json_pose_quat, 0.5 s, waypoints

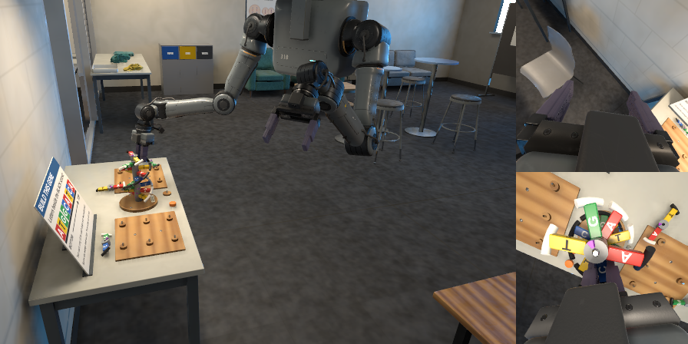R 435 -575 202, 21 2 -98, 11 -99 0, 17. L 572 314 548, 73 18 -65, 24 -97 0, 94. Base. Camera 1301 844 854, -70 -59 -40, -66 75 4
{"right": {"position": [0.435, -0.575, 0.202], "rotation": [0.004, -0.993, -0.056, -0.106], "gripper": 0.017}, "left": {"position": [0.572, 0.314, 0.548], "rotation": [0.051, -0.903, -0.110, -0.413], "gripper": 0.094}, "base": [0.000, 0.000, 0.000]}

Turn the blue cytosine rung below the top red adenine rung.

{"right": {"position": [0.435, -0.568, 0.202], "rotation": [-0.006, -0.993, 0.047, -0.106], "gripper": 0.000}, "left": {"position": [0.573, 0.314, 0.548]}}
